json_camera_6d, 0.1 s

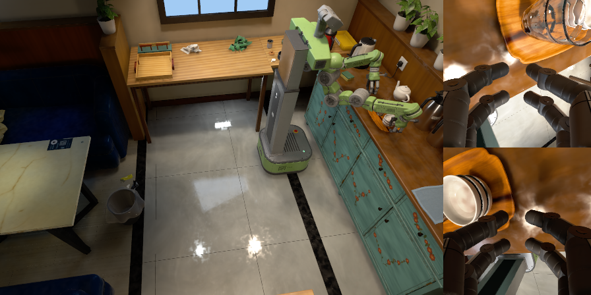R 1138 -134 1866, 14 31 94, -13 95 -30, 17, tips 19 -16 146, 18 17 146, -18 17 147, -18 -17 146. L 1096 -402 2061, 8 92 38, -14 39 -91, 18, tips 18 17 146, 18 -17 147, -18 -16 147, -18 16 146. Base. Camera 2312, 0 -63 -77
{"right": {"position": [1.138, -0.134, 1.866], "rotation": [0.981, 0.084, -0.173, -0.134, 0.946, -0.296], "gripper": 0.017, "thumb": [0.019, -0.016, 0.146], "index": [0.018, 0.017, 0.146], "middle": [-0.018, 0.017, 0.147], "ring": [-0.018, -0.017, 0.146]}, "left": {"position": [1.096, -0.402, 2.061], "rotation": [0.986, -0.022, -0.163, -0.142, 0.387, -0.911], "gripper": 0.018, "thumb": [0.018, 0.017, 0.146], "index": [0.018, -0.017, 0.147], "middle": [-0.018, -0.016, 0.147], "ring": [-0.018, 0.016, 0.146]}, "base": [0.000, 0.000, 0.000]}

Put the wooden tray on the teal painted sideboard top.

{"right": {"position": [1.127, -0.137, 1.853], "rotation": [0.968, 0.116, -0.222, -0.187, 0.923, -0.337], "gripper": 0.017, "thumb": [0.019, -0.016, 0.146], "index": [0.018, 0.016, 0.146], "middle": [-0.018, 0.016, 0.147], "ring": [-0.018, -0.016, 0.146]}, "left": {"position": [1.096, -0.402, 2.062], "rotation": [0.986, -0.022, -0.163, -0.142, 0.387, -0.911], "gripper": 0.018, "thumb": [0.018, 0.017, 0.146], "index": [0.018, -0.017, 0.147], "middle": [-0.018, -0.016, 0.147], "ring": [-0.018, 0.016, 0.146]}, "base": [0.000, 0.000, 0.000]}
